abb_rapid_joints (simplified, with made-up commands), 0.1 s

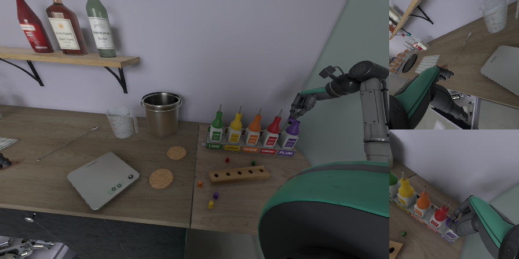R joints -14 62 76 86 64 -98 -2, 286 -698 232, 10 17 -98, 85 -53 0, 0, tips 15 37 124, 16 55 125, 7 45 63, -10 42 56, -22 42 51. L joints 47 21 -15 104 22 -102 19, 572 207 153, 0 0 -100, -100 0 0, 96, tips 15 12 123, 21 -106 124, 4 -106 125, -13 -107 122, -28 -104 102. Torso joints 262. Base. Head -36 29. Camera 121 -53 474, 66 -51 -56, -58 -81 6
T_ROB_R: MoveAbsJ [-14.0,61.5,75.9,86.0,64.5,-98.0,-1.9], v10, fine, tool0;
T_ROB_R: g_MoveTo 0.0;
T_ROB_R: Set_thumb [15.2,36.9,123.7];
T_ROB_R: Set_index [16.5,55.4,124.9];
T_ROB_R: Set_middle [6.8,45.3,63.3];
T_ROB_R: Set_ring [-9.7,42.3,55.8];
T_ROB_R: Set_little [-22.2,42.1,50.5];
T_ROB_L: MoveAbsJ [46.5,20.9,-14.7,104.4,21.5,-101.6,19.0], v10, fine, tool0;
T_ROB_L: g_MoveTo 96.0;
T_ROB_L: Set_thumb [15.1,12.0,123.1];
T_ROB_L: Set_index [21.1,-105.7,124.2];
T_ROB_L: Set_middle [4.0,-106.2,125.3];
T_ROB_L: Set_ring [-12.6,-106.9,121.5];
T_ROB_L: Set_little [-28.1,-104.4,102.2];
Set_torso [261.5];
Set_base [0.0,0.0,0.0];
Set_head [-35.7,28.9];

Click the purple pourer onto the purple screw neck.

T_ROB_R: MoveAbsJ [-13.5,67.4,76.3,76.4,60.0,-95.6,-0.5], v400, fine, tool0;
T_ROB_R: Set_thumb [16.2,47.4,120.4];
T_ROB_R: Set_index [18.1,45.1,120.9];
T_ROB_R: Set_middle [6.8,45.3,63.1];
T_ROB_R: Set_ring [-9.8,42.4,55.7];
T_ROB_R: Set_little [-21.7,41.7,50.9];
